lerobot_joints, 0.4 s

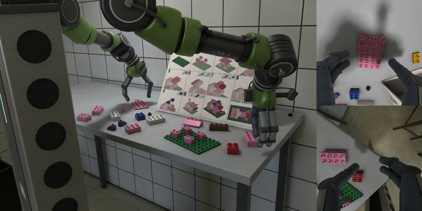R joints 28 -12 87 42 -74 85, 368 -296 803, 0 0 -100, -57 -82 0, 42, tips 0 -30 146, 12 29 146, -12 29 147. L joints 28 -12 84 36 -49 116, 385 331 788, -2 1 -100, 95 -30 -2, 80, tips 0 49 146, 12 -48 146, -12 -48 147. Torso joints 786. Base. Camera -265 -711 1138, 56 77 -31, 80 -60 -6
{"right_j1.pos": 28.4, "right_j2.pos": -11.9, "right_j3.pos": 86.6, "right_j4.pos": 41.6, "right_j5.pos": -74.1, "right_j6.pos": 84.7, "right_grip.pos": 33, "right_thumb_x.pos": 0.0, "right_thumb_y.pos": -29.8, "right_thumb_z.pos": 145.9, "right_index_x.pos": 11.5, "right_index_y.pos": 28.6, "right_index_z.pos": 146.5, "right_middle_x.pos": -11.5, "right_middle_y.pos": 29.3, "right_middle_z.pos": 146.8, "left_j1.pos": 28.3, "left_j2.pos": -11.9, "left_j3.pos": 84.2, "left_j4.pos": 36.3, "left_j5.pos": -49.3, "left_j6.pos": 115.6, "left_grip.pos": 63, "left_thumb_x.pos": 0.0, "left_thumb_y.pos": 49.4, "left_thumb_z.pos": 145.5, "left_index_x.pos": 11.5, "left_index_y.pos": -47.6, "left_index_z.pos": 146.4, "left_middle_x.pos": -11.5, "left_middle_y.pos": -48.0, "left_middle_z.pos": 146.8, "t1.pos": 786.3, "forward.pos": 0.0, "left.pos": 0.0, "turn_left.pos": 0.0}

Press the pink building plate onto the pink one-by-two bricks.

{"right_j1.pos": 28.4, "right_j2.pos": -11.9, "right_j3.pos": 86.6, "right_j4.pos": 41.5, "right_j5.pos": -74.2, "right_j6.pos": 84.7, "right_grip.pos": 33, "right_thumb_x.pos": 0.0, "right_thumb_y.pos": -30.0, "right_thumb_z.pos": 145.4, "right_index_x.pos": 11.5, "right_index_y.pos": 28.2, "right_index_z.pos": 146.5, "right_middle_x.pos": -11.5, "right_middle_y.pos": 29.9, "right_middle_z.pos": 147.0, "left_j1.pos": 28.2, "left_j2.pos": -9.7, "left_j3.pos": 77.4, "left_j4.pos": 38.8, "left_j5.pos": -45.6, "left_j6.pos": 112.0, "left_grip.pos": 49, "left_thumb_x.pos": 0.0, "left_thumb_y.pos": 39.9, "left_thumb_z.pos": 137.7, "left_index_x.pos": 11.5, "left_index_y.pos": -37.7, "left_index_z.pos": 137.8, "left_middle_x.pos": -11.5, "left_middle_y.pos": -38.4, "left_middle_z.pos": 139.1, "t1.pos": 786.3, "forward.pos": -0.1, "left.pos": -0.1, "turn_left.pos": 0.0}
